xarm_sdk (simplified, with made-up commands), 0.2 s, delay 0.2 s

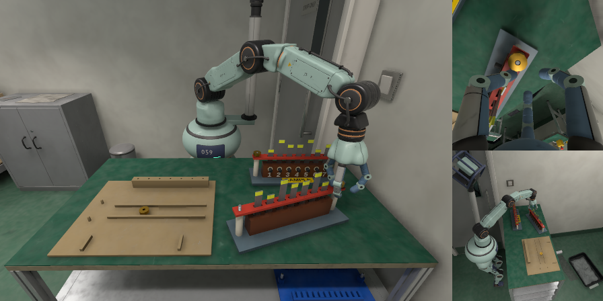R 573 400 125, 9 7 -99, 95 30 10, 44, tips 0 -29 146, 27 15 147, -26 16 146. Base. Camera 1039 67 493, -88 1 -47, 1 100 0
arm.set_servo_cartesian([572.8, 400.0, 125.0, 174.0, -2.2, 107.7])
arm.set_gripper_position(263)
arm.move_thumb(0.0, -28.6, 146.1)
arm.move_index(26.7, 15.0, 146.8)
arm.move_middle(-26.5, 15.9, 146.5)
base.move(0.0, 0.0, 0.0)

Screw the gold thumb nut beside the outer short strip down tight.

arm.set_servo_cartesian([538.9, 410.8, 125.1, 174.1, -1.9, 108.0])
arm.set_gripper_position(280)
arm.move_thumb(0.0, -31.9, 146.5)
arm.move_index(27.6, 15.4, 146.5)
arm.move_middle(-27.0, 16.5, 147.0)
